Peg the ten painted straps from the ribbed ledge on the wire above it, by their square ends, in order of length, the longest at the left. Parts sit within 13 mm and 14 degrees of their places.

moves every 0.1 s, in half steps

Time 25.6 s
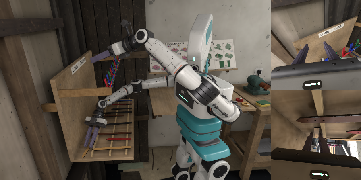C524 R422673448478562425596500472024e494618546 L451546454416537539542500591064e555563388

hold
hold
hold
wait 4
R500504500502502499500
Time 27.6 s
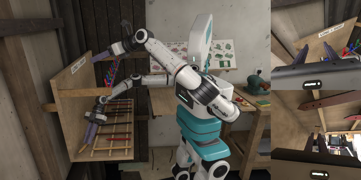C524 R422665448473570434593502464017e493607545 L450546454416537539542500591064e555563388

R566474509517466529500
R592476514526448544500
R604478515532438552500
R606480515534436552500
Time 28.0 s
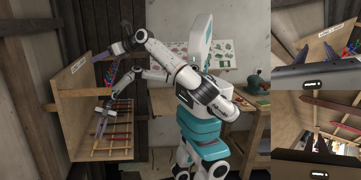C524 R440660450473573437594535501017e496595556 L451546454416537539542500591064e555563388

R602480514533436554500
R599478516535434555500
R595474517535434555500
R589470517535432557500
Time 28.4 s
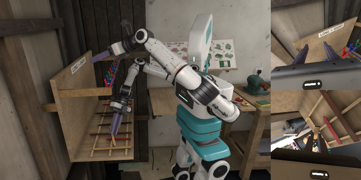C524 R462655454470577443559562553017e501582562 L451546454416537539542500591064e555563388

R578466518536430559500e529444510
R565460519538430560500e531442508
R549452519538430560500e532448511
R532446521536430559500e533454515
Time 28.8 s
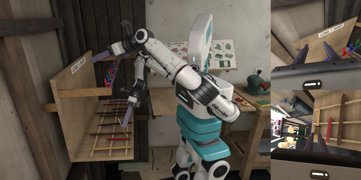C524 R477646458464577448492553584017e507570565 L451546454416537539542500591064e555563388

R508440519536430559500
R487434517536432559500
R472438513530442551500
R463446509525454540500
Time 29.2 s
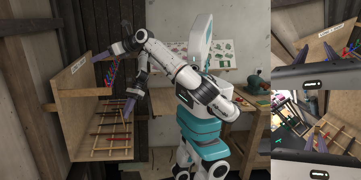C524 R475632462457574448436516575017e513565570 L451546454416537539542500591064e555563388

R468460504516468527500
R481474501508482517500
R491488502
R496496499501498502500
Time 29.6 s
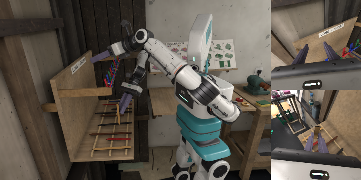C524 R470626463455572447424500565017e514565572 L451546454416537539542500591064e555563388

hold
hold
R502500501
B500500494
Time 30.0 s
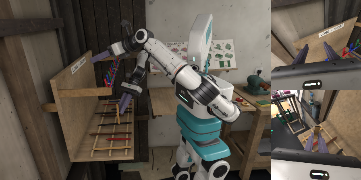C524 R470626462455572447423500564017e514565571 L451546454416537539542500591064e555563388

B500500485
B500500474
R499500504 L499500504 B500500463
B500500453
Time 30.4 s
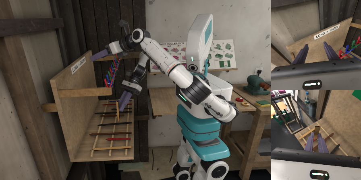C524 R469626472451572450428500570017e520565578 L448546465419537545549500587064e548563391

B500500445
L499500502 B500500438
R499500502 B500500431
B500500427
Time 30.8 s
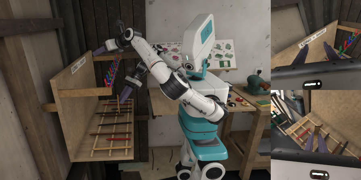C524 R468626497443572460443500582017e539565591 L446546494429537559564500577064e530563403

B500500424
B500500423
B500500423
B500500424
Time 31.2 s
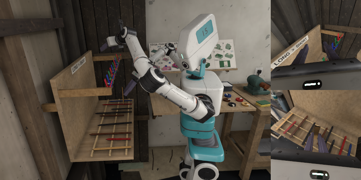C524 R474626528435572475463500593017e564565603 L452546530445537574580500560064e512563421

B500500427
B500500432
B500500439
B500500447
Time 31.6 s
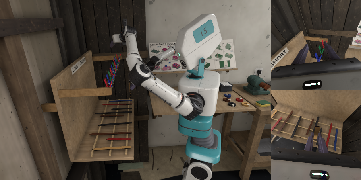C524 R485626553431572489484500599017e589565607 L464546560461537584591500542064e500563441

B500500455
R499500498 B500500465
L499500498 B500500475
B500500486
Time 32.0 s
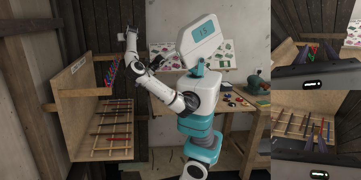C524 R493626566430572497495500600017e602565607 L473546575471537588595500531064e495563453

R499500498 L497500495
hold
hold
hold
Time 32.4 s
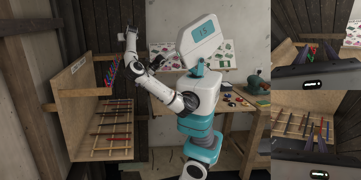C524 R493626566431572497496500600017e603565607 L473546575472537588595500530064e495563453

L501500502
hold
hold
R492500508 L494506507
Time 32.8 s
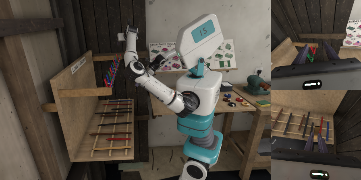C524 R493626566431572497496500600017e603565607 L473546575472537588595500530064e495563453

R481500518 L487512517
R463500532 L476524535
R447500544 L465534549498500499500
R438502554498502499500 L458542557494502498500
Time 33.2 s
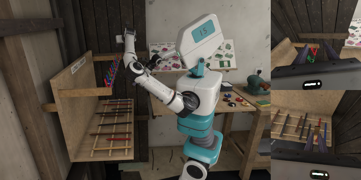C524 R485626573431572497496500600017e599568608 L468550582472538588595500530064e494565459

R433500559 L457546561490502497500
R433500559e460522496 L462548558486502496500
R435498557500502500500 L466550549483504495500
R443498551 L477554531485504496500
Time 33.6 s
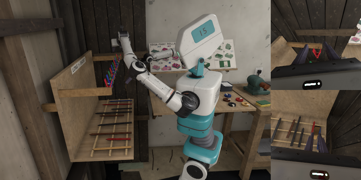C524 R471626586432573497497501600017e589573608 L460561594476548584596500527064e499569478

R454500542 L488552515490500497500
R466500528499500502500 L493538504
R479498515 L498522501
R492498508 L500512500500500500500
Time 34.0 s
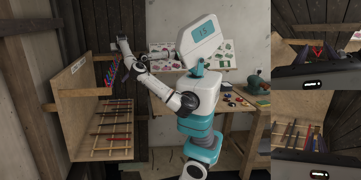C524 R463626592431573497497502600017e584578607 L458570597477552582596500527064e498572480

hold
hold
hold
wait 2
R500490500 L493498494500498500460
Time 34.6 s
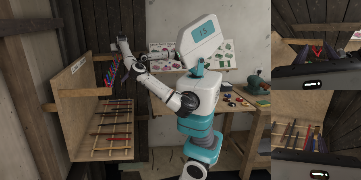C524 R463626593431573497497502600017e583578607 L458571597477552582596500527064e498572480

R500474500 L487498488500498500460
R501450498 L488500491500498500460
R501434498 L491500496
R498432499 L484504492500498500465
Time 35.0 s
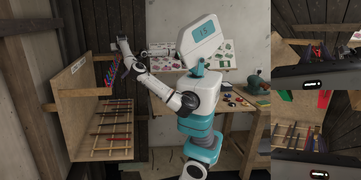C524 R464616593431572497497502600017e584575605 L458569596476552582596500528029e498572480

R494440498
R497458497
R498474499
R498488499
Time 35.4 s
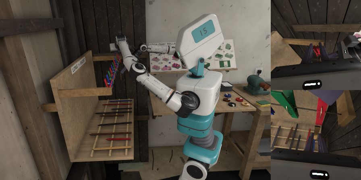C524 R463606593431573497497502600017e583572603 L457569596477551583596499527025e497572479

hold
hold
hold
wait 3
R495502497
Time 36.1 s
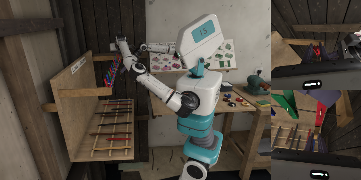C524 R463605593431572497497502600017e583572603 L457569596477551583596499527025e497572479

hold
hold
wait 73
R499498498
R496490499
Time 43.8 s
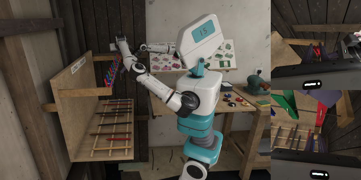C524 R463605593431572497497502600017e582572602 L457569596478551583596499527025e497572479

R496480499502500499500
R496470499
R494462498
R494468498
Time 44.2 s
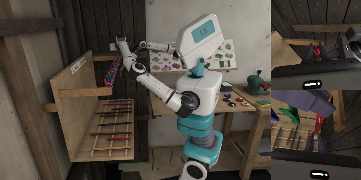C524 R462599593432573498497501600017e580570600 L457569596478551583596499527025e497572479

R497478497
hold
R496498499
hold
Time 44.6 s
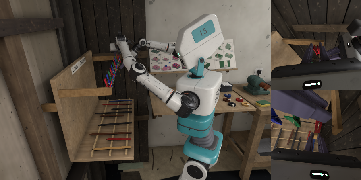C524 R462596593432573498497501600017e580569598 L457569596478551583596499527025e497572479

hold
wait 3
L488508491496498501539
L490508491
R496500499 L492508490
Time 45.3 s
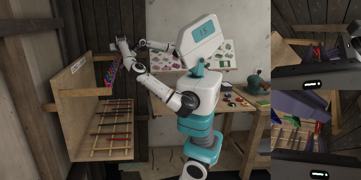C524 R462596593432573498497501600017e580569598 L458570596478551583596498526034e497572479

L490504491
L497500497499498502500
hold
hold
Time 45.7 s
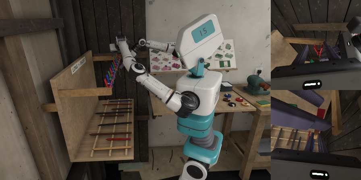C524 R461596593432573498497501600017e579569598 L457570595476552582596500528064e497572478

hold
R498500499500500500517 L500496500502500501500
L500488500506500502500
L500476500512500503500
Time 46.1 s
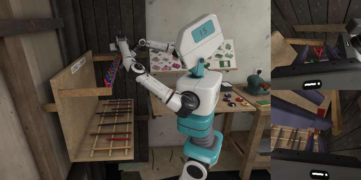C524 R461596593432573498497501600017e579569598 L457568595476549584596500528064e496572477

L499466498515500504500
L500462492515500506500
R502502501 L500462485514500504500
R516506500504496501500e522492512 L503472474506500502500
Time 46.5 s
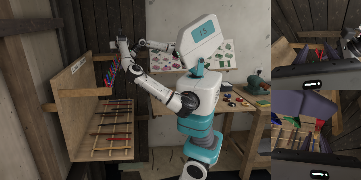C524 R462597593432573498497500600034e579569598 L457560593474539588596500528064e494572472

R532512502510488501500 L504484462498500499500
R543534501524466502500 L503494455490500497500
R542560497541442502500 L504500453486500496500
R533576486553426502500 L503504455487498495500
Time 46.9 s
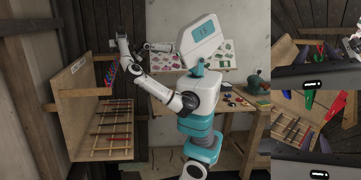C524 R470606592432573493466477591034e588572606 L458559583475546585596500528064e493569465

R520578472562418502500 L501506455485498494500
R511576457564414500500 L502506453485500496500
R506576452564414500500 L502506451485500496500
R503576449564414502500e478524498 L504508453485500496500
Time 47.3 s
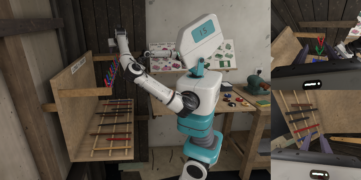C524 R473623583438577487424444533034e588580610 L458560572476556579596500529064e493567461

R501576449564414502500e473520493 L503506455485500494500
R499578448564414502500e466520489 L502506461487498495500
R497580448564414502500e462520486 L502504468488498497500
R497580450564416502500e459518481 L502504478492500498500
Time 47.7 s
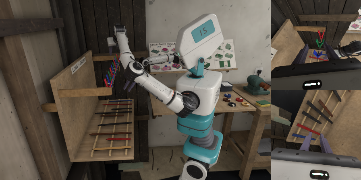C524 R472640571445583488429446454034e581584608 L459561564477563574595500530064e494565458

R498578454564416502500e460516477 L501504488494500498500
R497576456564416502500e461516475 L500502494
R497574458562418502500e461514473
R496564462553428502500e464508472
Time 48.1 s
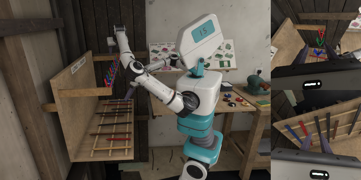C524 R472657562450586495477481405034e572588603 L459562563477565573595500530064e494564458

R496552468545440501500
R495538478531460502500
R495526486515480500500
R497514495506492500500
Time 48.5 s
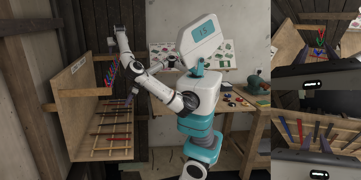C524 R471665557450587499502500400034e566589598 L459562563477565573595500530064e494564458

hold
hold
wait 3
R501500502
hold
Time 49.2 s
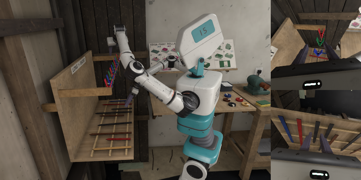C524 R471665558450587499503500400034e566589598 L459562563477565573595500530064e494564458

hold
hold
R496506499 L500506500498500499500
R492516500 L500512500494498498500
R488528499 L501520498487496495500
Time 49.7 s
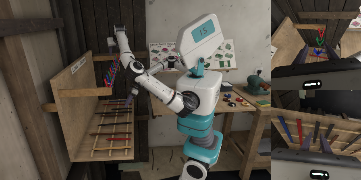C524 R470666558450587499503500400034e565591598 L459563563477566571595500530064e495564459

R488534499 L501524498483494494500
R490530499 L502528499485496496500
R494520500 L500530500490496497500
L498524499494498498500
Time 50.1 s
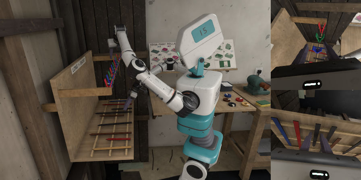C524 R468672558450587499503500400034e563594596 L459569563477574563594500534064e496563464

L500516500
L502508501
hold
R500500500
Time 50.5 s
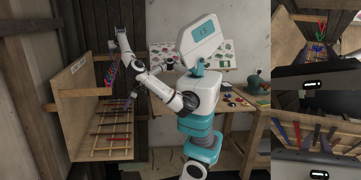C524 R468673558450587499503500400034e563594596 L459571563478575562594500534064e496564464

L500500500
R500500500500500500466 L500500500500500500460
L498500499500500500460
L496500499500500500460
L496500501
L496500501500500500460
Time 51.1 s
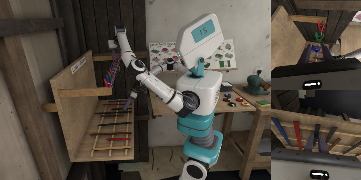C524 R468672558450587499503500400017e563594596 L459571563477575562594500534032e496564464

L487504495500498500472
R498498499498502499500
R498486499494506500500
R498468499487514501500
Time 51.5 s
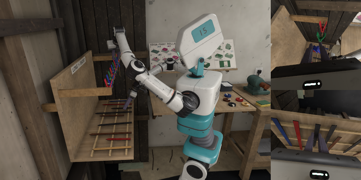C524 R467670558450586498499497400017e563594597 L458571563478574563594499534026e496564464

R498452501468532498500
R496442501447552498500
R495436503434566499500
R496432501428572498500
